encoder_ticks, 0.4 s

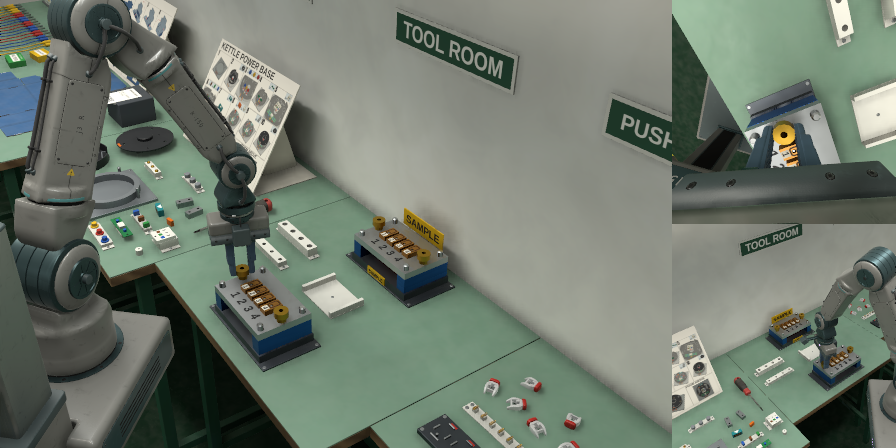R joints 12 20 -27 134 19 29 99, 341 -209 96, 0 0 -100, 44 -90 0, 25. Torso joints 513. Base. Camera -789 -606 943, 83 15 -53, 18 -98 0
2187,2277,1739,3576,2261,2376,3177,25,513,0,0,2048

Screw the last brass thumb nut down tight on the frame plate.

2198,2276,1752,3578,2253,2372,3141,35,513,0,0,2048
